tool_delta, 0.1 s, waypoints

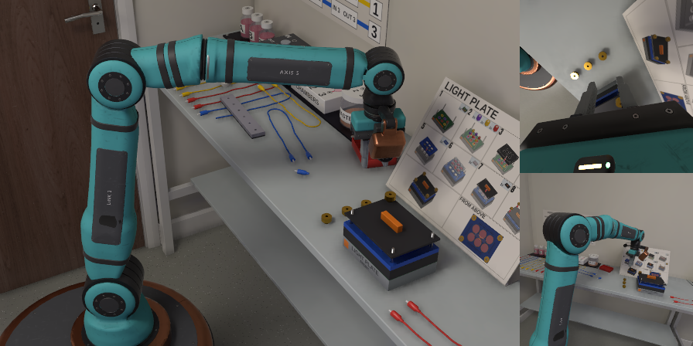R 241 959 1465, 0 100 0, 99 0 12, 36. Base. Camera 1110, -1 56 83, 100 2 0

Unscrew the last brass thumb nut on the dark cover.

R484504484500500537500 B500499500
